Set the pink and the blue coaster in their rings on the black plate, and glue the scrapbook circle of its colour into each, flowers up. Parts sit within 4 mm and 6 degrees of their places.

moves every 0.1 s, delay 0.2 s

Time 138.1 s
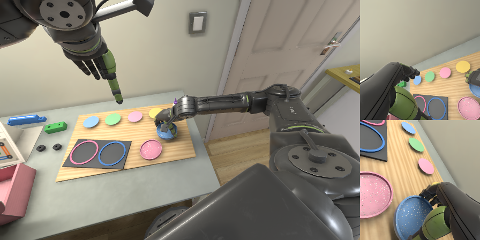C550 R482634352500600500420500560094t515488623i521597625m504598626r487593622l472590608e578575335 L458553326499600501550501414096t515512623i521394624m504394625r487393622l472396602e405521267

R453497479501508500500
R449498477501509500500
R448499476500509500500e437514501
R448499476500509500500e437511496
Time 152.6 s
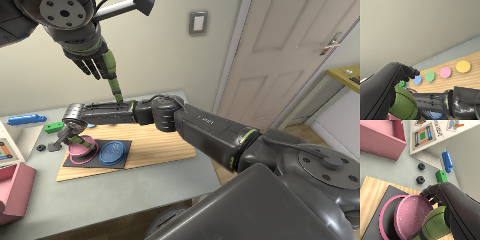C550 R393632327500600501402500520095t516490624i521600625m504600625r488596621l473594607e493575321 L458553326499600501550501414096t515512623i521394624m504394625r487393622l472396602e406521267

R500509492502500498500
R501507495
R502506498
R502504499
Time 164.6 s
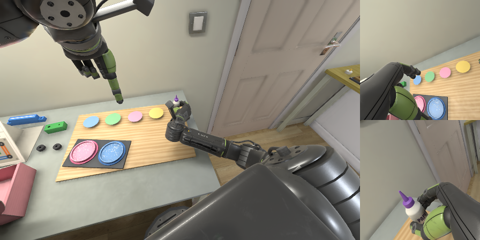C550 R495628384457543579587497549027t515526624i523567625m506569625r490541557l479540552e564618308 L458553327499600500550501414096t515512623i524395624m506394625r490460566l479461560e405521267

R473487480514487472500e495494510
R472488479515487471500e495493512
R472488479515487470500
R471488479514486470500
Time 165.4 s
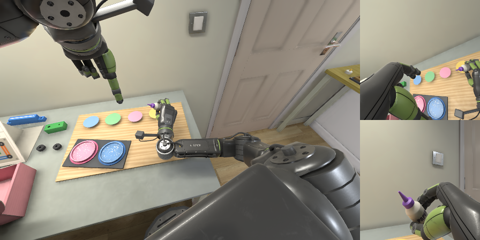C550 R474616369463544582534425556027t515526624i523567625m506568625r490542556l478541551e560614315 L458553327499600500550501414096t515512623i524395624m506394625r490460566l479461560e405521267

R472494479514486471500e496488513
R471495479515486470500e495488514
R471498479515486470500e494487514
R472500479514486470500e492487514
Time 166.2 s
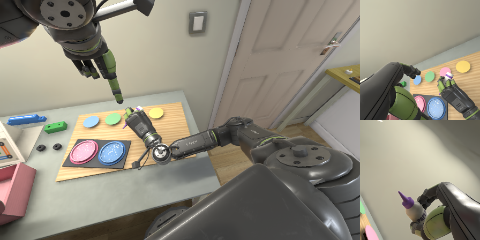C550 R449613352467539586440421513027t515526624i523567625m506568625r490542556l478541551e555603327 L458553327499600500550501414096t515512623i524395624m506394625r490460566l479461560e405521267

R473508480514486470500e476480515
R473508479514486470500e471477515
R472508480514486470500e466474513
R472508480514486470500e461470511
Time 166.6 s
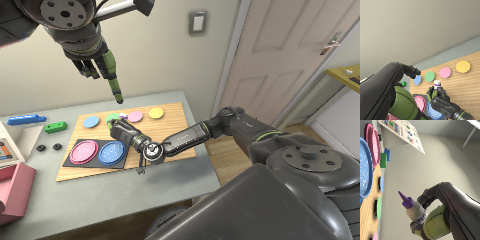C550 R437616343466535587412456484027t515526624i523567625m506568625r490542556l478541551e546596333 L458553327499600500550501414096t515512623i524395624m506394625r490460566l479461560e405521267

R474508481513487471500e459468508
R478507483512489474500e461470504
R483504487509491480500e467476500
R489503491505494487500e477482499
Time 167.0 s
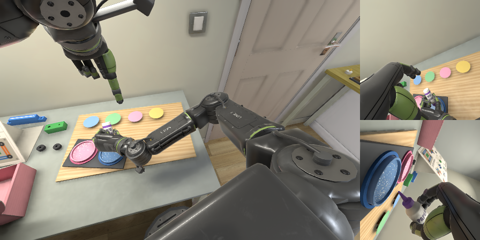C550 R425621335463532587408503460027t515526624i523567625m506568625r490542556l478541551e529584338 L458553327499600501550501414096t515512623i524395624m506394625r490460566l479461560e406521267

R494501495503497493500e487489499
R498499497501499497500e494496499
hold
hold
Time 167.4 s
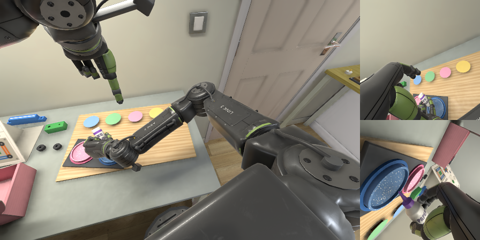C550 R419622331462531587416527454027t515526624i523567625m506568625r490542556l478541551e519576337 L458553326499600501550501414096t515512623i524395624m506394625r490460566l479461560e406521268

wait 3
R501500500
R502500500
hold
hold
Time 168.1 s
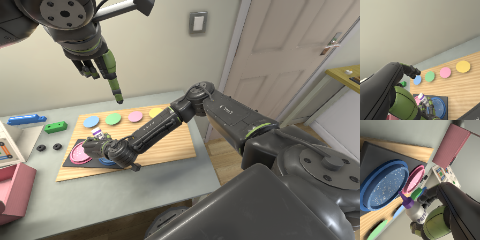C550 R419623331462532587416528453027t515526624i523567625m506568625r490542556l478541551e519576337 L458553326499600501550501414096t515512623i524395624m506394625r490460566l479461560e406521268

hold
R500500499
R500503499
R500507499
R500509499
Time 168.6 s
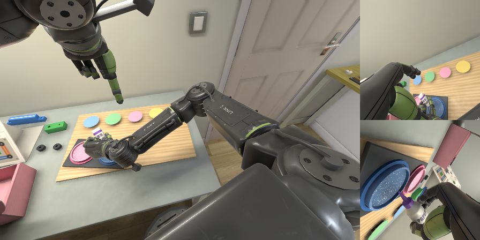C550 R419623331462532587416528453027t515526624i523567625m506568625r490542556l478541551e519576337 L458553326499600501550501414096t515512623i524395624m506394625r490460566l479461560e406521267

R500508499
R500507499
R499504500
R498501502
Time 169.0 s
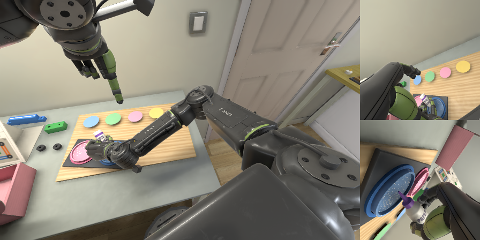C550 R419627331462532587416528454027t515526624i523567625m506568625r490542556l478541551e519578336 L458553326499600501550501414096t515512623i524395624m506394625r490460566l479461560e406521267

R496500503
R496499504
R496499505
R495498505
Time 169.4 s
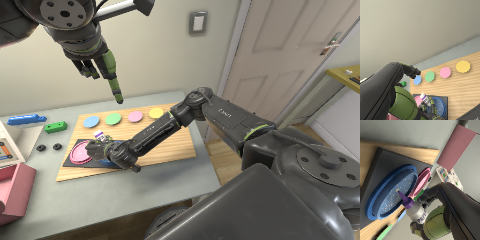C550 R418628332462532587416528454027t515526624i523567625m506568625r490542556l478541551e518579336 L458553326499600501550501414096t515512623i524395624m506394625r490460566l479461560e406521267

R495499504
R496499504
R497499503500499500500
R497499503
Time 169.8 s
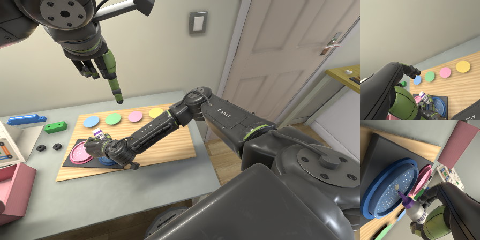C550 R416629334462532587416528454027t515526624i523567625m506568625r490542556l478541551e517579336 L458553326499600501550501414096t515512623i524395624m506394625r490460566l479461560e406521267

R498499502
hold
hold
hold
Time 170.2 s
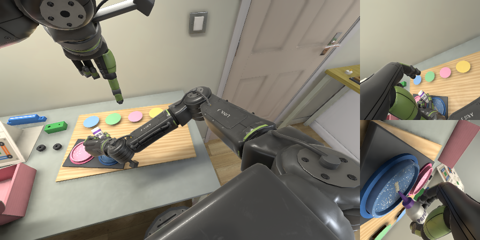C550 R414629336462532587416528453027t515526624i523567625m506568625r490542556l478541551e517579335 L458553326499600501550501414096t515512623i524395624m506394625r490460566l479461560e406521267

R501497500
R501494500
R500489499
R497486498
R488487498e487490498
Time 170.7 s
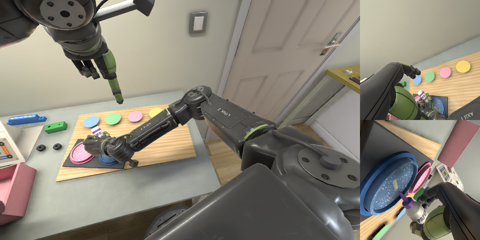C550 R414627336462532587416528453027t515526624i523567625m506568625r490542556l478541551e517578336 L458553326499600501550501414096t515512623i524395624m506394625r490460566l479461560e406521267

R477490497e477493492
R463495494e467497484
R454498493
R456499493e466510474
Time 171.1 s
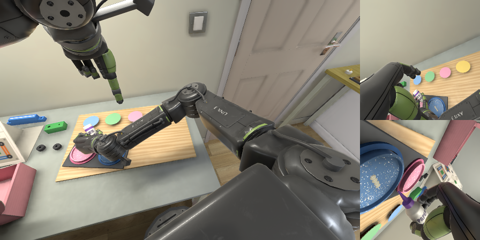C550 R407623335462532587416528453027t515526624i523567625m506568625r490542556l478541551e512575335 L458553326499600501550501414096t515512623i524395624m506394625r490460566l479461560e405521267

R464499494e475517475
R477500496e485515481
R487500498e490509487
R495499499
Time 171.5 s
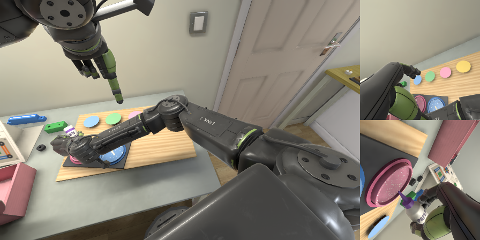C550 R389623332462532587416528453027t515526624i523567625m506568625r490542556l478541551e497579323 L458553326499600501550501414096t515512623i524395624m506394625r490460566l479461560e406521268

hold
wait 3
R502498500
Rt499510498r500501499l500501500
hold
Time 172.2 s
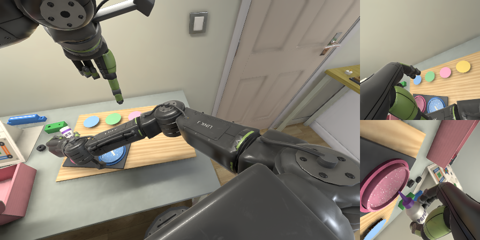C550 R387623332462532587416528453027t515526624i523567625m506568625r490542556l478541551e496580321 L458553326499600501550501414096t515512623i524395624m506394625r490460566l479461560e406521268

hold
R501500500
R502503500e501509497
R502506499e502513495
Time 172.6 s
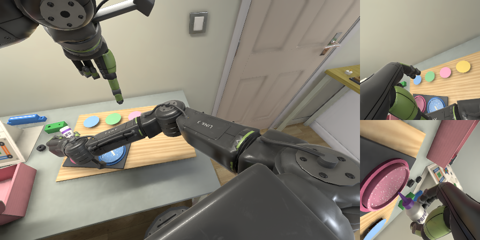C550 R387623332462532587416528453027t514526624i523567625m506568625r490543556l478542551e496580321 L458553326499600501550501414096t515512623i524395624m506394625r490460566l479461560e406521268

R502508499e502513495
R502507499e501512495
R502507499e501511495
R500504501e500508495
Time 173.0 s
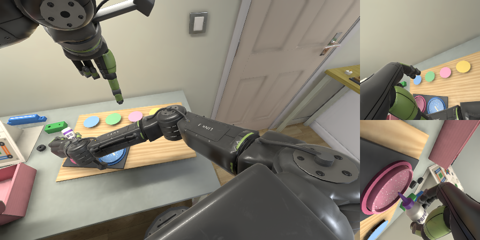C550 R387626332462532587416528453027t514526624i523567625m506568625r490543556l478542551e497584320 L458553326499600501550501414096t515512623i524395624m506394625r490460566l479461560e406521268

R498502502501500501500t501510498m500494498e499506495
R497499503e497502496
R497499504500500500500e497499497
R496499504
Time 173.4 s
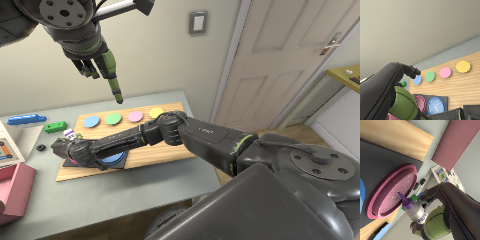C550 R387628333462532587416528453027t514526624i523567625m506568625r490543556l478542551e497588318 L458553326499600501550501414096t515512623i524395624m506394625r490460566l479461560e406521268

R496499504
R496498504
R497498505
R497499504
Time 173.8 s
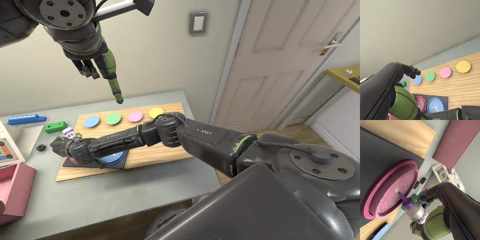C550 R385629335462532587416528453027t514526624i523567625m506568625r490543556l478542551e495588316 L458553326499600501550501414096t515512623i524395624m506394625r490460566l479461560e406521268

R498499503
R499498502
R500498501
hold
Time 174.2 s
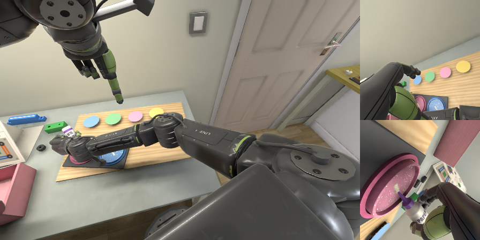C550 R383629337462532587416528453027t514526624i523567625m506568625r490543556l478542551e494587315 L458553326499600501550501414096t515512623i524395624m506394625r490460566l479461560e406521268

hold
hold
Re497492502
Re494483505
Re492482504
